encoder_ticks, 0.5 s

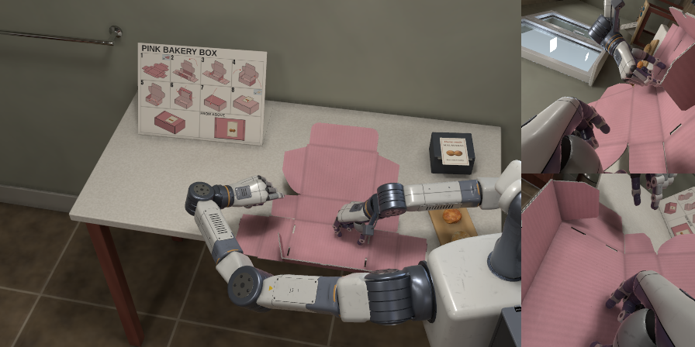R joints 70 0 -90 85 49 -59 39, 484 201 18, -1 -1 -100, 60 80 -1, 30, tips 15 16 124, 15 78 125, 6 44 74, -10 40 66, -21 39 59. L joints 43 53 -23 52 127 -93 -120, 583 408 105, 46 -52 -72, 20 85 -48, 34, tips 15 -13 124, 15 -80 125, 6 -44 75, -10 -40 66, -22 -39 59. Torso joints 642. Camera -699 514 1540, 69 -5 -72, -12 -99 -5
2849,2047,1027,3013,2603,1380,2486,30,15,16,124,15,78,125,6,44,74,-10,40,66,-21,39,59,2533,2646,1790,2645,3492,991,688,34,15,-13,124,15,-80,125,6,-44,75,-10,-40,66,-22,-39,59,642

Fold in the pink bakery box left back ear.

2845,2035,1020,2989,2616,1377,2475,36,15,16,124,15,91,126,7,44,75,-10,40,67,-21,39,59,2577,2516,1791,2466,3446,1041,562,34,15,-14,124,15,-80,125,6,-44,75,-10,-40,66,-21,-39,60,641
